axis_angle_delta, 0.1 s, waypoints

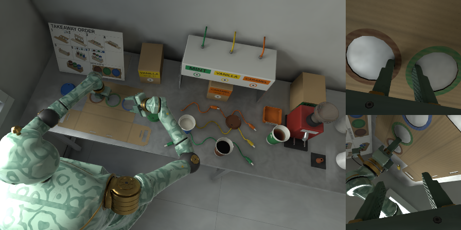R 488 -100 184, 14 78 -61, -58 -44 -69, 60. L 569 108 12, 1 0 -100, -3 -100 -1, 30. Base. Camera 45 -398 1277, 37 6 -93, 20 -98 1

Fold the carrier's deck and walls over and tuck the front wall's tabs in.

right position: 0.2 0.1 -0.1; rotation: 0.58 0.49 -0.65 1.6
left position: 0.0 0.1 0.0; rotation: 0.82 0.47 0.33 0.7; gripper: 0.0
base: 0.0 0.0 0.0
